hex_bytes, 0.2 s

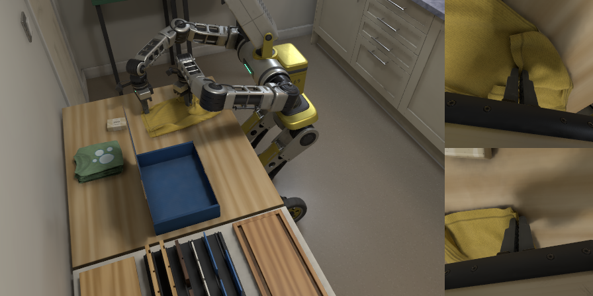R -351 1038 1249, 3 100 -6, -46 7 89, 3. L -170 1035 1292, 0 100 0, 70 0 72, 4. Base. Camera 1052, -2 71 70, 100 2 0

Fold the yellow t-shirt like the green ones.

7FF7E87B07567FF801F387F080279F8018007B4F21800800800
